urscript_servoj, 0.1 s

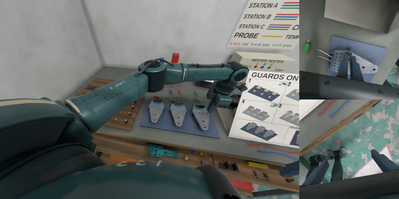R joints 66 77 -59 127 91 -100 48, 346 -320 109, 0 0 -100, 0 -100 0, 110. L joints 88 -6 -91 50 88 -88 -15, 543 -62 69, 1 0 -100, -94 -33 -1, 8. Torso joints 367. Base. Head 29 43. Camera 102 41 450, 64 36 -68, 49 -87 0
servoj([1.1560, 1.3406, -1.0217, 2.2085, 1.5810, -1.7403, 0.8444]) # right
rq_move(0) # right
servoj([1.5435, -0.1087, -1.5800, 0.8672, 1.5430, -1.5408, -0.2565]) # left
rq_move(237) # left
set_torso([0.367])
set_base([0.000, 0.000, 0.0000])
set_head([0.5132, 0.7508])

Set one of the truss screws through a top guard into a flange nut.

servoj([1.5381, -0.1090, -1.5817, 0.8664, 1.5397, -1.5361, -0.2565]) # left
rq_move(255) # left
